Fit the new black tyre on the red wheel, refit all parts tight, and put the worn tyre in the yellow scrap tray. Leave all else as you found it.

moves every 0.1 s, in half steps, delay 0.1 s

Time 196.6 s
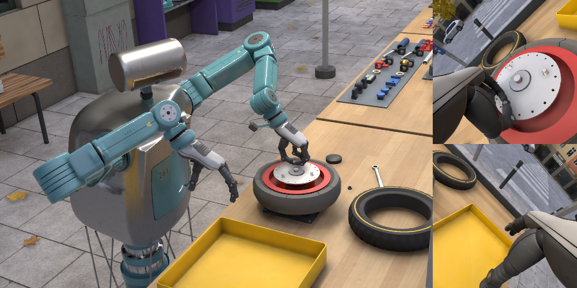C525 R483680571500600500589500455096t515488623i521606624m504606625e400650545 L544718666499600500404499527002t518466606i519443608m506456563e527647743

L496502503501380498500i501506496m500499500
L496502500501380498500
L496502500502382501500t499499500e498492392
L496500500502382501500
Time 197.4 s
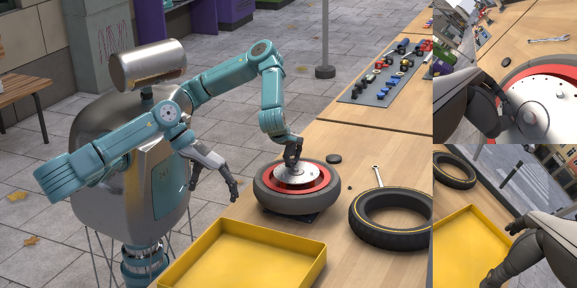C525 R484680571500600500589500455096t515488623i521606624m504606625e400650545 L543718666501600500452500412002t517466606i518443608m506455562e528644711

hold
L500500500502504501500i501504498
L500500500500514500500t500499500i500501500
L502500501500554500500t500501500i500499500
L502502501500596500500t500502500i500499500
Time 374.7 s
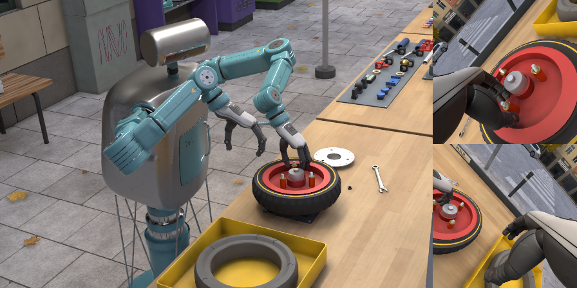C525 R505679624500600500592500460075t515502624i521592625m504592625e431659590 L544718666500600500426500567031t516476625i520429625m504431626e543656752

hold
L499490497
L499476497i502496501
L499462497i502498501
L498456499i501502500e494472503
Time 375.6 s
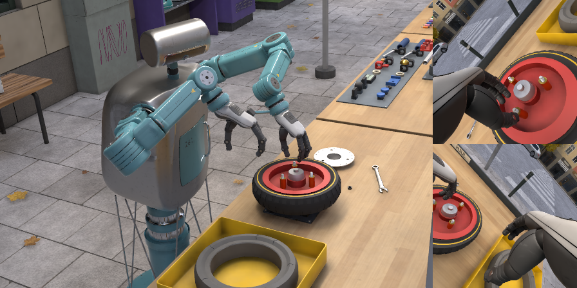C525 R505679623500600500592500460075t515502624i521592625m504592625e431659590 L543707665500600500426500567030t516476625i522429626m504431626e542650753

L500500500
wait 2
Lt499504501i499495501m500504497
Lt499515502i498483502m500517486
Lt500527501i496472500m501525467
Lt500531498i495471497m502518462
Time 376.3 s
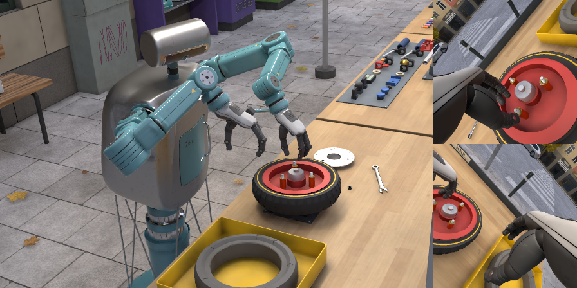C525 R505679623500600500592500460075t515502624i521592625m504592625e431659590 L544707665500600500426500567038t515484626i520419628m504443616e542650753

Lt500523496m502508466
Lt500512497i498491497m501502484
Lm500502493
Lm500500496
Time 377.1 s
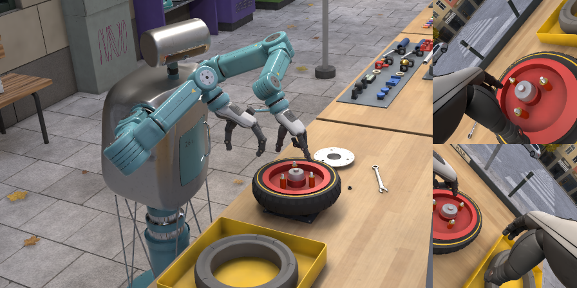C525 R505679623500600500592500460075t515502624i521592626m504591625e431659590 L544707665500600500426500567072t515512623i516395624m506457574e542650753

Rt500488500i495512499m501457465
Rt500489499i495509498m502469458
Rm502486468
Rm501496484
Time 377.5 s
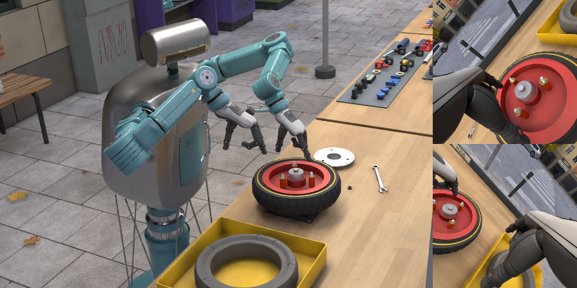C525 R505679623500600500592500460071t515489623i516604624m505546585e431659590 L544707665500600500426500567072t515512623i516395624m506457574e542650753

Rm500498493
hold
Rm500500499
R502500501t500507502i500497501 L500498500t500498501i499502501
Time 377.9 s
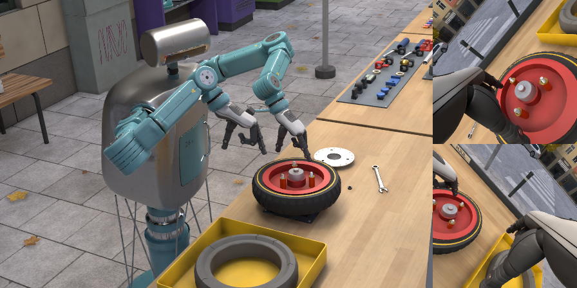C525 R505679623500600500592500460071t515487623i515604624m506543574e431659590 L544707665500600500426500567072t515512623i516395624m506457574e542650753

R509502509t500513501i500491501 L502490501t500493501i499507501
R518506521503502499500t500516501i500487501 L505482507499500502500t500489501i500511501
R536514543506502497500t500512500 L519482524496498503500t500487501i500513501
R552520563509504496500t500511500 L530488544494496506500t500490500i500513500
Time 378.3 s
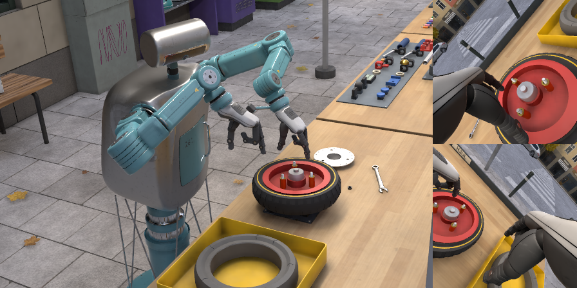C525 R509680628501600502591500460048t515503624i515590626m506544575e436659591 L545704667499600499425500567056t515502625i515406625m506457574e542650756

R566524580512504495500t500511500i500494499 L546496566492496507500i500513500e517508580
R573528586513504493500t500505500i500490500 L558500585491494509500t500496498i500510500e515512604
R576528590513506493500t500504500i500491500 L565500593488494509500t500492500e512524614
R577530593513506493500t500502500i500496500 L567500594487494511500t500497500i500502500e503530614
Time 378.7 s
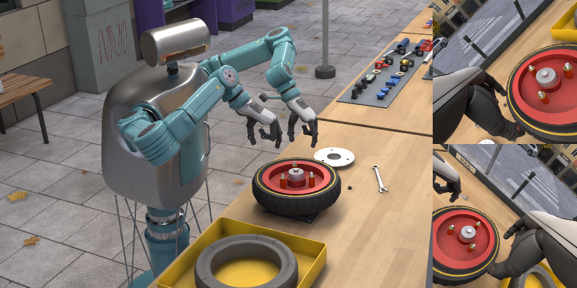C525 R525686646505599511590501456036t515512625i515581626m506544575e455657597 L556704683494599492423500564040t515494624i515420625m506457574e546653777

R577528593514504492500i500498500 L566500596487494511500t500493500i500506499m500500498e495528609
R576530590514504492500t500512499i501488499m500500498e581502552 L566502596490494510500t500497500i500501500m499500500
R574528589512506491500t500499500i500499500m500500499e579504560 L566500596488494509500t500496500m500500501
R573528591511506492500t500499500e578510566 L566500596488494509500i500500501m500500501
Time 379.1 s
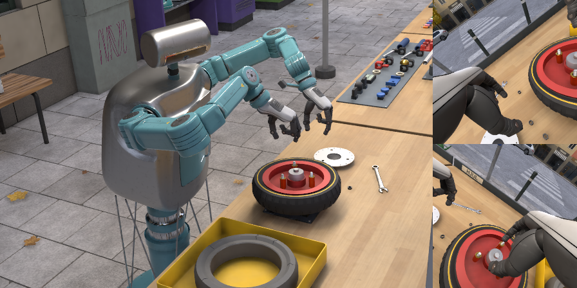C525 R542692666510597520588500453025t515519624i516574625m506544573e474657608 L570704703486597482420500560034t515488624i515422625m506457574e543659799

R575528592513504493500m500500501e572518567 L566500596488492509500t500495500i500505500m500500499
R576530590514504492500e566520571 L567502594488492509500t500499500i500500499m500499500
R577528588512506491500 L566500596488494509500t500499500i500497500m500500501
R576530590512506491500 L564502595489494508500i500496500m500500501
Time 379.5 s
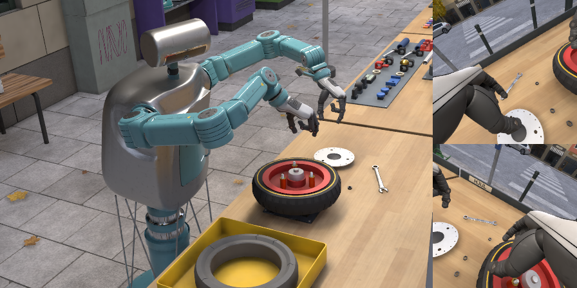C525 R558698686516595528586500450031t515515624i515579626m506544574e489661624 L584704723481594472417500556031t515486624i515423625m506456574e537666814

R572536588512504491500 L558518585489494508500
R568548579511504492500e540534577 L550538571490496506500
R550572558508504493500e529542559 L533564548494498503500
R531594535e517554535 L518588526497498501500
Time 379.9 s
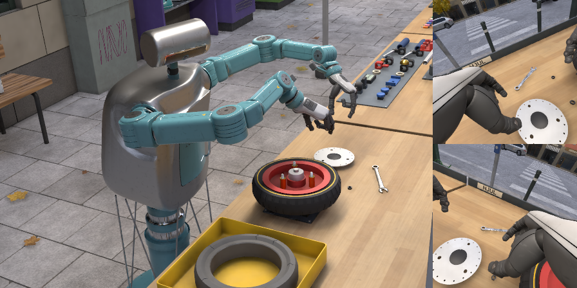C525 R572709703521591535585500447031t515515624i515579626m506544574e498668640 L595711738478591465416500554032t515486624i515421625m506456575e534672820

R515604515504500497500e508560514 L507596508
R506600501e503556504 L504588502
R501576498e500540500 L500564500
R499548497 L497540501
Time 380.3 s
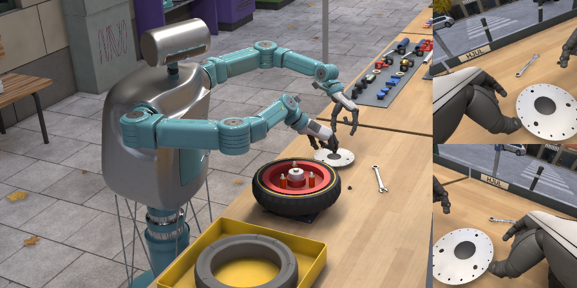C525 R574729705522591536585500447031t515515624i515579626m506544574e499680642 L596729740478591464415500553032t515486624i515421625m506456575e534677819

R498522499 L500518500
L500504500
R500502500
L500500500
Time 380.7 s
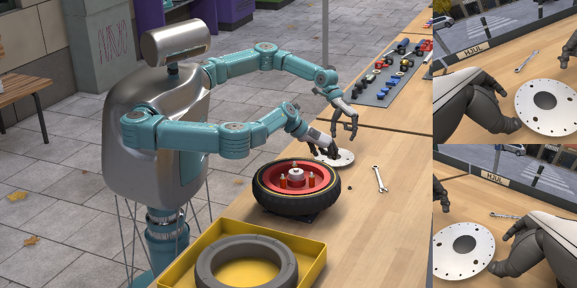C525 R574731705522591536585500447031t515515624i515579626m506544574e499681642 L596732740478591465415500553032t515486624i515421625m506456575e534678819

L500502500
R500512500 L500514500
R500526500 L500526500
R501538503 L501538498499500502500
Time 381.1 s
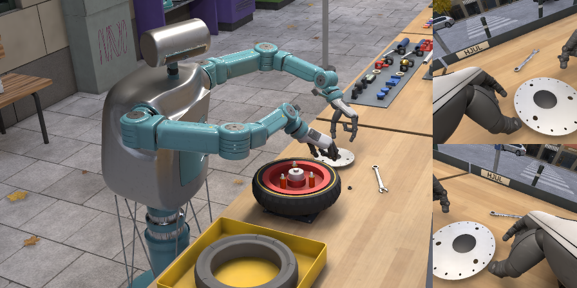C525 R574734705522591536585500447031t515515624i515579626m506544574e499683642 L596734740478591465415500553032t515486624i515421625m506456575e535679819

R501542503e496544507 L499540497
R501540503e494548506 L498538499
R500530500e494536506 L498530499
R502516501e498518504 L500518500
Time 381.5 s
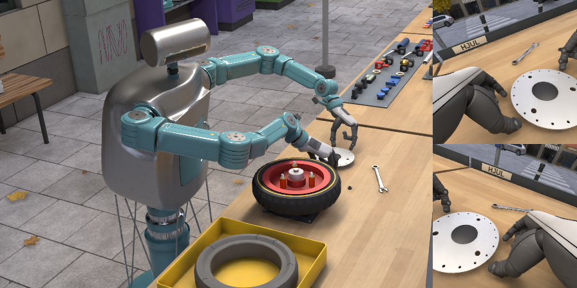C525 R574742705522591536585500447031t515515624i515579626m506544574e498691643 L596742739477590464415500553032t515486624i515421625m506456575e535682818

R500506500 L500506500
hold
R500500500498502499500
R500500500
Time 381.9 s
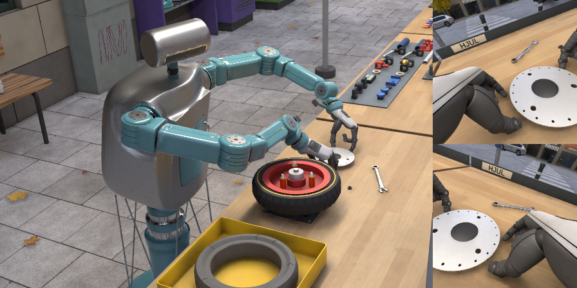C525 R574743705523591536585500447032t515515624i515579626m506544574e498692644 L596743739477591464415500553032t515486624i515421625m506456575e535682818

R500500500500500500500
Rt500499500
R503500504 L498500495
R506500510 L494500490
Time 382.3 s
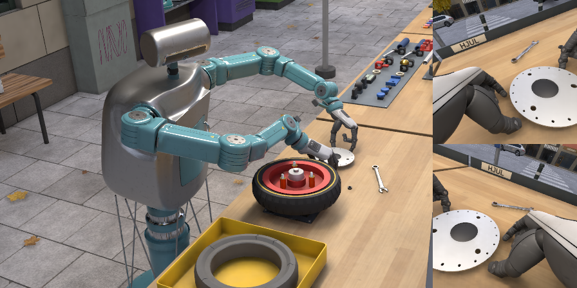C525 R575743706523591536585500447032t515514624i515579626m506544574e498692644 L595743739477590464415500553032t515486624i515421625m506456575e535682818

R508500511 L492500489
R506500510 L494500490
R505500507 L495500493
R504500505 L497500494
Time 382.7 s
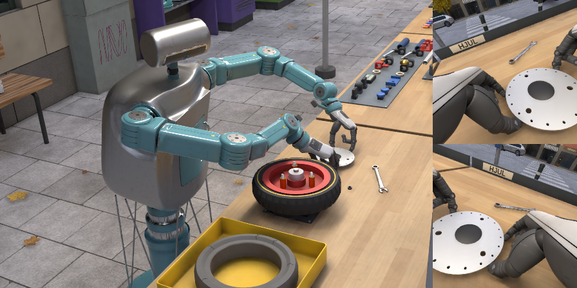C525 R576743708522591536585500447033t515514624i515579626m506544574e498692646 L594743737477591464415500553032t515486624i515420625m506456575e536682817

Rt501501500
hold
hold
R501494503t502502500 L498492499
R501486503 L498484499t502500500i501501500
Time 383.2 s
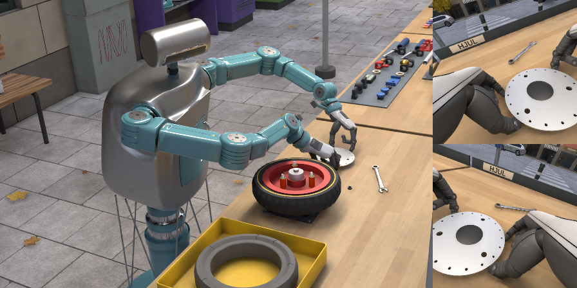C525 R576743708522591535585500447033t514513624i515580626m506544574e498692647 L594743737477591464415500553033t514486624i515420625m506456575e536682818

R501476503 L499476497
R499468502t503502500 L499468497
R499452502i501499499 L499452497e498478504
R501434503 L497436496e497472505
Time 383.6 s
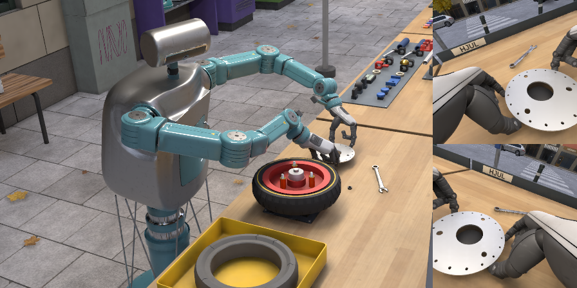C525 R576736708522591535585500447032t514514624i515580625m506544574e499689646 L594736737477591464415500553032t514486624i515420625m506456575e535679818

R501414503t503502500 L497416496e497470505
R498402499 L496404495i501502501e494468506
R492406489 L491404484t503500501
R484418475t503502500 L482416470
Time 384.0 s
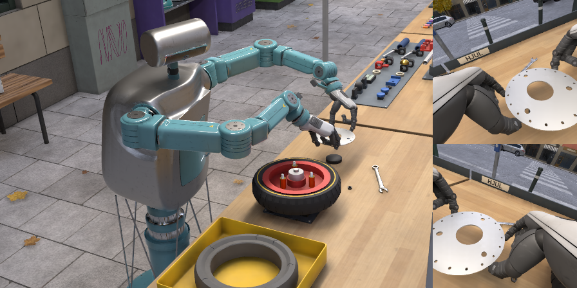C525 R575718707523591535585500447032t514514624i515579625m506544574e499679644 L594718736478591464415500553033t515486624i515420626m506456575e534673819

R472440455t504502500i500499501e485468448 L471442450i501502500
R462460436e475476429 L461462430
R453478419e463490413 L450478413
R448486412e453498408 L445486406t502499499
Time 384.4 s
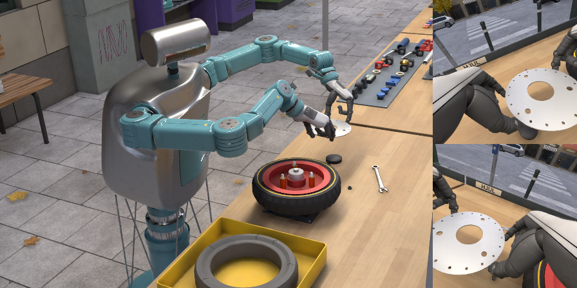C525 R568709694523591535585500447032t515514624i515580626m506544574e494675630 L586709723477591464415500553033t515487625i515421626m506456575e537669815

R446492408e446500411 L442492402t502498499i500501499
R446492408e438500413 L442492402
R444492407e432502417 L442492402
R444492407e426502423 L442492402i501501500
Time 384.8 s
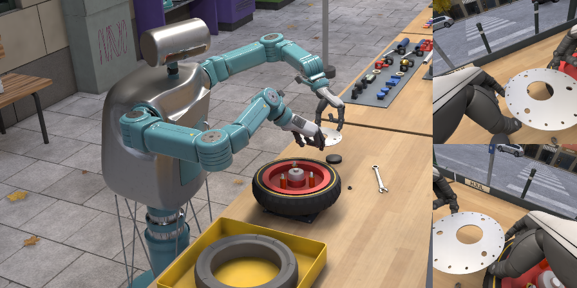C525 R556708674523591535585499447032t515514624i515580626m506544574e481675611 L575708703477591464415500553032t515486624i515421625m506456575e543665803

R446494408e421502429 L442492402
R446492408t504501501e413502434 L442492402
R446492408e409500441 L442492402
R446492411e407500449 L445492406t503499500
